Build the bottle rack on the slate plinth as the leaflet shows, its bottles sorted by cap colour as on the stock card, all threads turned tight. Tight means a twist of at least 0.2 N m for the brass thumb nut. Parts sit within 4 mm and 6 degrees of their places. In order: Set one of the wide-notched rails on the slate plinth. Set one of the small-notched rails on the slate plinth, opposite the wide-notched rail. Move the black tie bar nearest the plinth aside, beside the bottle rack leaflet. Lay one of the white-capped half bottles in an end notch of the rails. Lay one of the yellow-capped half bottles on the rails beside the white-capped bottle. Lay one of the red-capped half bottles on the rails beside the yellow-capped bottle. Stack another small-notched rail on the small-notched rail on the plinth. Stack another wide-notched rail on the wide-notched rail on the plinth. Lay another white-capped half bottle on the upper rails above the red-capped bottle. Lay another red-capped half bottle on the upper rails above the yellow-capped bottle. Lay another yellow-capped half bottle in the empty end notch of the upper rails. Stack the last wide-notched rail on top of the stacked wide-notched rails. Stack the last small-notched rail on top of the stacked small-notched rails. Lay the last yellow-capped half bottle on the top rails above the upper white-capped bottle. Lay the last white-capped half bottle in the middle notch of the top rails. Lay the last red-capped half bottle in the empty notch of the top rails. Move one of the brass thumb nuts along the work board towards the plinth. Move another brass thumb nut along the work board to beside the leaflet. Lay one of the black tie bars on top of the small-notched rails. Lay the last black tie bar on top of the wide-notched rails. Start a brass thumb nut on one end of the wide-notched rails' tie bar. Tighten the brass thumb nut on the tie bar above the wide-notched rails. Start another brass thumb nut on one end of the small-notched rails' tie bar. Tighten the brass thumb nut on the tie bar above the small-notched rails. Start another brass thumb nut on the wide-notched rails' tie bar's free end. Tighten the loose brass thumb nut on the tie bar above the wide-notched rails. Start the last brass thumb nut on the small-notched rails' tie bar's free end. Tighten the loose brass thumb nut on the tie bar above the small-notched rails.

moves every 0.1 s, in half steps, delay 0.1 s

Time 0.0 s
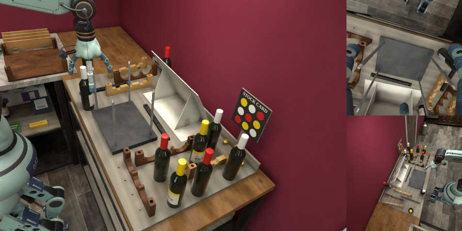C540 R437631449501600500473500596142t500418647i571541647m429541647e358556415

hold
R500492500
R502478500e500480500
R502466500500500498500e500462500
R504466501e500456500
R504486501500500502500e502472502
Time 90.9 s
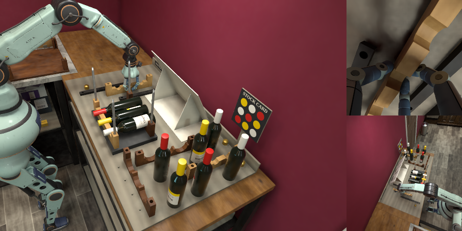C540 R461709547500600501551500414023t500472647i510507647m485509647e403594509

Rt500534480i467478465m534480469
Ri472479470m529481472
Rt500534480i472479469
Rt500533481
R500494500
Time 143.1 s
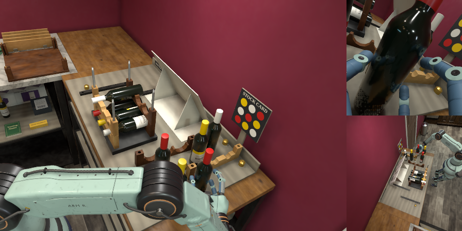C540 R552692387490500599599500510068t500438647i528516649m473516649e505624328

Ri489494498m510494498
hold
Rt500499500i495496499m507496498
Rt500497500i494495498m508494497
Rt500505500i500499500m505496500
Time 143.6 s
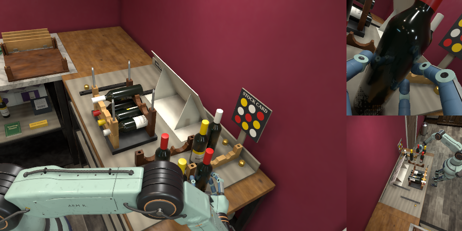C540 R553692387490500599599500510050t500437647i516510647m485510647e505624328

R498500500500500502500i501500500m504497500
Rm504497500
Rm505495499
R502498500500500498500m506494499
Rm507494498
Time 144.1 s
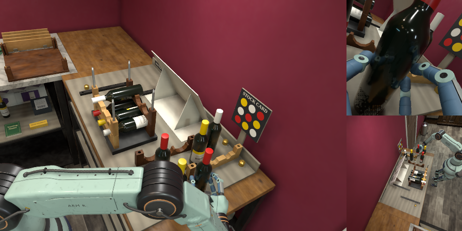C540 R552693387490500599599501510047t500438646i516510647m489509648e505624328

Rm507493498
Rt500513501i491494496m511491493
Rt500528498i476485484m525482480
Rt500542493i466479471m535476464
R498500500t500545490i470478471m532474464
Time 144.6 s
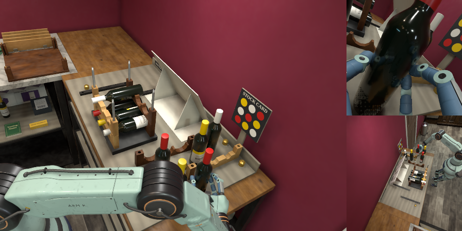C540 R553692387490500599599500510038t500440646i508508644m496508646e505624329

Ri473479474m530474466
Rt500543491
R500496500i474478475
R500476500
R500448502m529473467
R501420508499498496500
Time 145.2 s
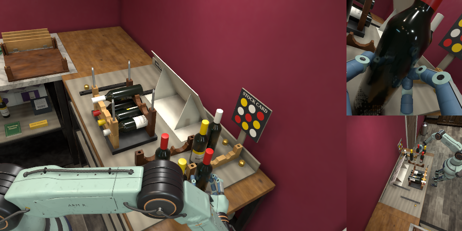C540 R553689387490500599599500510037t500441646i507508643m497508645e504620329

R501404518497494493500i475477476m528472467
R491398533496490489500
R479402543494486485500
R465410553495482483500t500543491i477478477m528472468
R454418560493478483500
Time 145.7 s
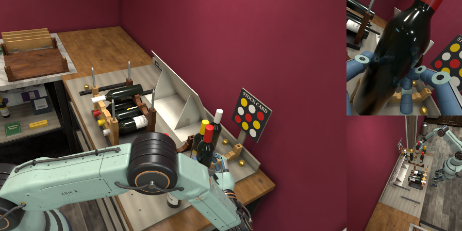C540 R550665395482506598598490519036t500440646i507508643m496507645e496600335

R445426564491476480500
R441432566491476478500
R439438567492476476500i478478478m527472468
R438442569492476474500
R440444574492476472500
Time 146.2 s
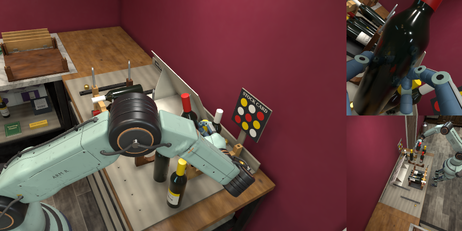C540 R534647413464519591587473540036t500440646i507507643m496507645e485584345

R441446578494478471500t500543491i479478479m526472469
R443448580497480469500
R443450580497480465500
R445452580498482463500i480479480m525472470
R445454582498482463500
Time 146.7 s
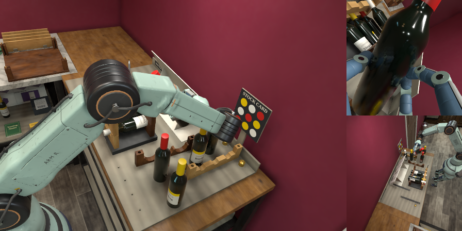C540 R518634434455536582565450557036t500438646i507506643m496506645e471573355

R442456586500482462500i481479482m525472471
R440458586500482460500
R438466583500482460500
R434476583498480459500i481479482m524473472
R429496578494478459500
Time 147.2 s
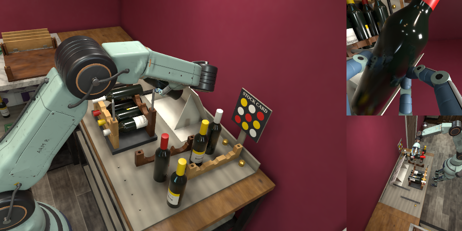C540 R501625457459552574532432566036t500438645i508505643m497505645e458567363

R424516571490476458500i482479482m523472472
R424538557486476459500
R426556545484474461500
R432570534483474465500t500544492i483479483m522472473
R437578529483474467500
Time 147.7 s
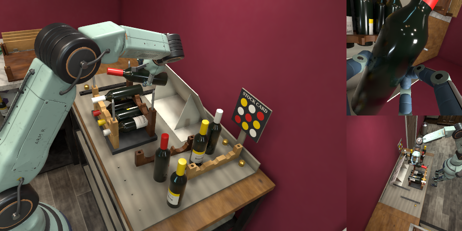C540 R480638474468576557484437576036t500437645i508505643m497504645e449567372

R441582525484474471500
R446586524486476473500i483480484m521472474
R455586517491480480500
R464582513494486489500
R481568505497492495500i484480484m520472474
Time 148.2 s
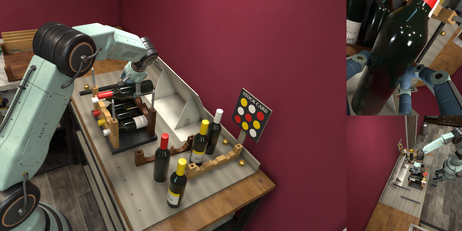C540 R467660479475586544457450575036t500437645i508504644m497504645e446572382

R494550499
R501526496
hold
R500496498i485479484m519472475
hold
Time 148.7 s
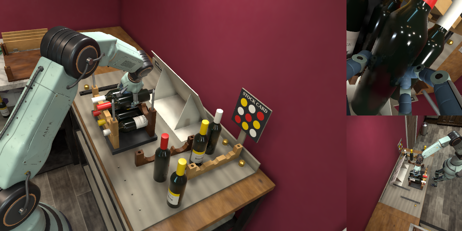C540 R466670480475587543455450574036t500437645i508504644m497504645e447574384

hold
R498502500498502500500
R498508502498502502500
R498510502498502502500i486478485m519472476
R500510502
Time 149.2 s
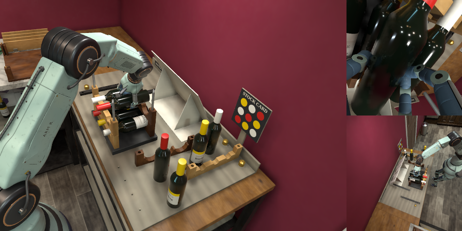C540 R465672481475587542457451576036t500437645i508504644m497504645e447575386

R500510500
R500508500
R500506498
R500504498
R500502498498500500500
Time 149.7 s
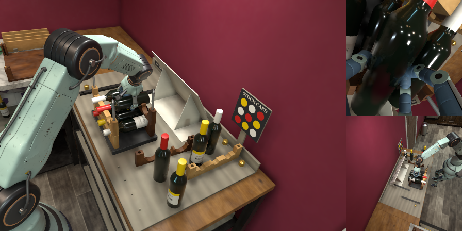C540 R465675481475587542457451576036t500437645i508504644m497504645e447576387

hold
hold
R498504498500500500500t500523499i491491493m511485489
R498502498t500499500i499500500m501500500
R500500498t500498500i502501500m498501500
R500500498t500496500i504501500m497501500
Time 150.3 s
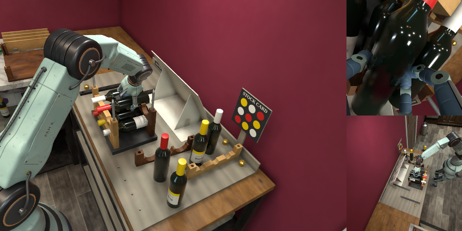C540 R465675481475587542457451576039t500435645i509506644m496506646e447576387

R501498496t500493500i516507501m485506500
R503492494t500482500i542523501m461519499
R508478489t500487502i552529499m441530496
R513462482t500494501i535520499m457523498
R523444467500502502500t500498500i514509499m479511499
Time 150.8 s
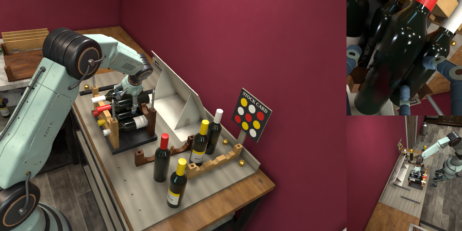C540 R466671479475587542457451576117t500418646i553530647m451528647e447574384

R534436453497506504500m497502501
R550440437496514510500t500501500
R564450429495522517500t500507501
R571458424494528523500t500510500
R569464420496530528500t500510500
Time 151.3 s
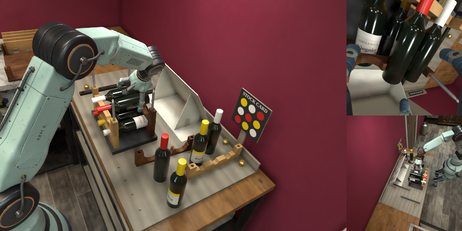C540 R479656463472586543472450582127t500422647i559534646m441534647e450567371

R564472413495530532500t500508500
R557476408496530536500
R550482401496530540500t500502500
R542486397495526544500
R539490395497524544500
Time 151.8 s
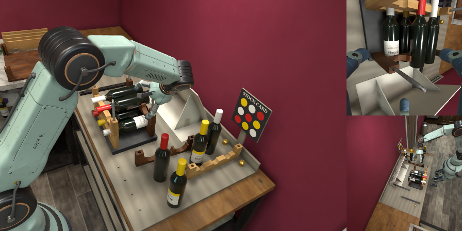C540 R495649439459576550514451586120t500432647i559534646m441534647e458565359

R537494394497524544500
R537498394499524544500
R539502395502522541500
R543506395504522539500
R546512398506522537500
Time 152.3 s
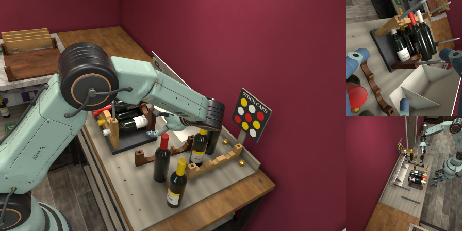C540 R505647410444556561550464579120t500432647i559534646m441534647e469569348

R550520401509522536500
R552526403511522532500
R557536408514524528500
R558546414514524527500
R557558422516522527500
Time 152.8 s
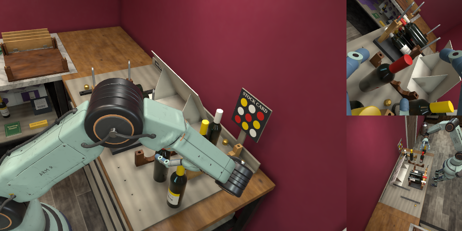C540 R521655382447530579577478560120t500432647i559534646m441534647e485583333

R552568427516522525500
R543578430514520525500
R535584433512516524500
R526590437511514522500
R520594440509514520500
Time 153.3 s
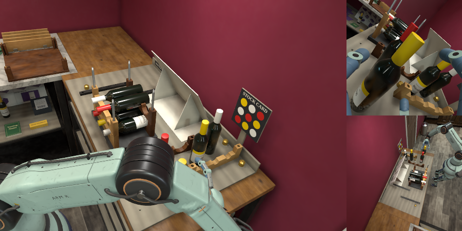C540 R532673366455509589588489545120t500432647i559534646m441534647e500608319

R513594443505512519500
R507584453503508517500
R498556486500506510500
R493524521
R492506525
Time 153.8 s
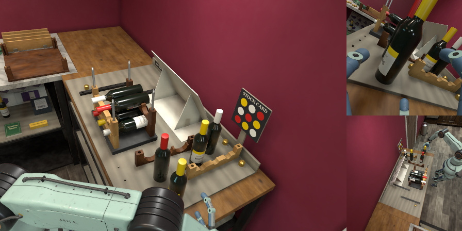C540 R534693356462500593593500538120t500432647i559534646m441534647e504625313

R496502510500500500500
R500500500
hold
R499498504
R495498519
